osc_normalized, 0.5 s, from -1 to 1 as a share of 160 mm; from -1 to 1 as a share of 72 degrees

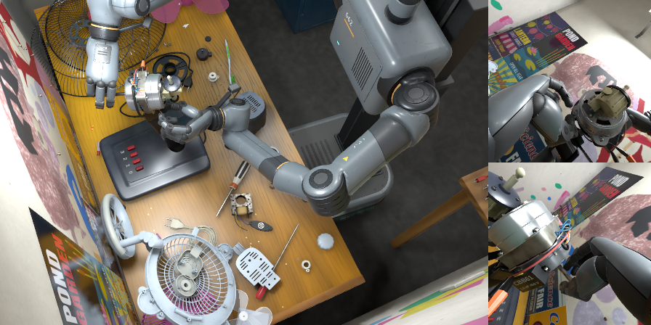R 757 -39 394, 28 12 -95, 30 93 21, 21, tips 17 28 123, 25 65 125, 6 66 124, -13 40 67. L 655 20 359, 81 -50 32, -43 -86 -26, 4, tips 17 -31 108, 25 -61 109, 6 -44 75, -13 -41 67. Base. Camera 675 587 1384, -16 -35 -93, -94 33 4

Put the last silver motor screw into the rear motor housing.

[-0.013, -0.017, 0.021, 0.000, 0.000, 0.000, 0.91, 0.000, 0.032, 0.000, -0.004, -0.041, -0.002, 0.000, -0.049, 0.001, 0.000, 0.000, 0.000, 0.000, 0.000, 0.000, 0.000, 0.000, 0.000, 0.91, 0.000, 0.000, 0.000, 0.000, 0.000, 0.000, 0.000, 0.000, 0.000, 0.000, 0.000, 0.000, 0.000, 0.000, 0.000]
